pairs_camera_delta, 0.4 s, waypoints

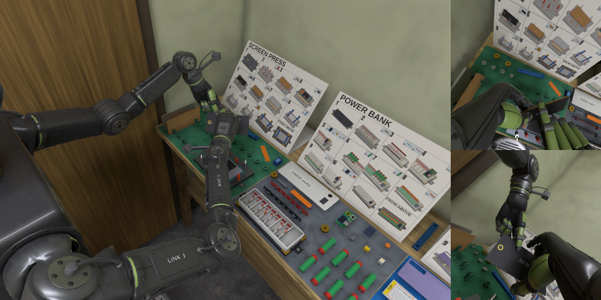R 5 -92 1081, 19 -7 98, 9 -99 -8, 58, tips 15 -3 124, 14 97 125, 6 43 74, -10 41 66, -22 39 60. L -22 -124 1093, 41 91 0, -17 7 -98, 0, tips 15 -41 124, 23 -53 125, 7 -53 125, -11 -42 56, -22 -42 51. Base. Camera 862, 1 -70 -72

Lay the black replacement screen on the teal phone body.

R: position x=+1 y=+0 z=+2 rotation rx=+0.1 ry=+0.1 rz=+0.1 grip=-1 thumb thumb_x=+0 thumb_y=+0 thumb_z=+0 index index_x=+0 index_y=+0 index_z=+0 middle middle_x=+0 middle_y=+0 middle_z=+0 ring ring_x=+0 ring_y=+0 ring_z=+0 little little_x=+0 little_y=+0 little_z=+0 | L: position x=+0 y=+0 z=+0 thumb thumb_x=+2 thumb_y=-14 thumb_z=-6 index index_x=-2 index_y=+8 index_z=-3 middle middle_x=-1 middle_y=+6 middle_z=-3 ring ring_x=+0 ring_y=+0 ring_z=+0 little little_x=+0 little_y=+0 little_z=+0 | base forward=+0 left=+0 turn_left=+0.0
